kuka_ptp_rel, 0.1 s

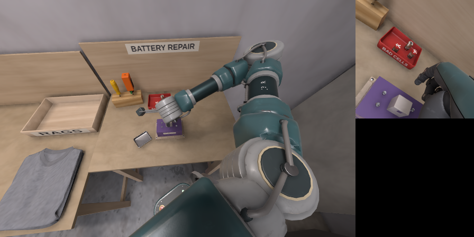R joints 93 59 -117 137 -141 88 -64, 423 -198 145, -1 0 -100, 86 -51 0, 50, tips 15 2 125, 16 92 126, 6 43 77, -10 40 65, -22 39 59. Torso joints 801. Base. Head -35 56. Camera 111 -45 650, 46 -31 -83, -57 -82 0

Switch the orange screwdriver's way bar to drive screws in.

GRIP(79.6)
SET_thumb({thumb_x 0.0, thumb_y -4.6, thumb_z -1.0})
SET_index({index_x 1.7, index_y 2.8, index_z -0.4})
SET_middle({middle_x -0.8, middle_y 25.9, middle_z 15.2})
SET_ring({ring_x -2.1, ring_y 21.4, ring_z 22.5})
SET_little({little_x -1.9, little_y 12.3, little_z 21.2})
